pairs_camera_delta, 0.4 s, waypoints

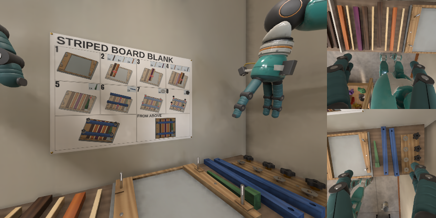R 265 9 313, -9 97 24, 94 0 34, 126, tips 0 -75 146, 12 74 147, -12 74 147. L -236 -38 93, 0 100 1, 94 -1 34, 126, tips 0 75 145, 12 -74 147, -12 -74 147. Base. Head -14 0. Camera 264, 0 -100 0

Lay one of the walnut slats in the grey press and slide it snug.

R: position x=+0 y=+0 z=+0 thumb thumb_x=+0 thumb_y=+0 thumb_z=+0 index index_x=+0 index_y=+0 index_z=+0 middle middle_x=+0 middle_y=+0 middle_z=+0 | L: position x=+0 y=+0 z=+0 | base forward=+26 left=-43 turn_left=+0.5 | head pan=+0.0 tilt=-0.1
